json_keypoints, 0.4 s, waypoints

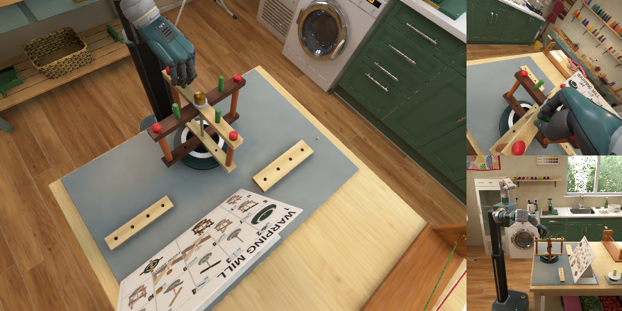R 408 41 281, 1 1 -100, 82 58 2, 4, tips 15 37 124, 21 51 125, 4 60 125, -12 51 122, -28 53 110. Base. Camera 833 -50 726, -35 24 -91, 40 91 9
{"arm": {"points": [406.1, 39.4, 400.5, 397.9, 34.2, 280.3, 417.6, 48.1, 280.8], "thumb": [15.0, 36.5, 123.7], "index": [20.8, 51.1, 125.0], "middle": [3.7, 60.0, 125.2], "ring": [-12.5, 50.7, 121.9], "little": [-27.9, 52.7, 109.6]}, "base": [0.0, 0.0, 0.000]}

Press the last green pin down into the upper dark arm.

{"arm": {"points": [406.5, 40.0, 407.6, 400.1, 36.0, 287.4, 416.4, 47.5, 287.8], "thumb": [15.9, 41.9, 122.4], "index": [20.8, 47.8, 124.5], "middle": [4.1, 56.6, 124.6], "ring": [-12.5, 49.0, 122.0], "little": [-27.9, 50.7, 109.6]}, "base": [-0.1, 0.0, 0.000]}
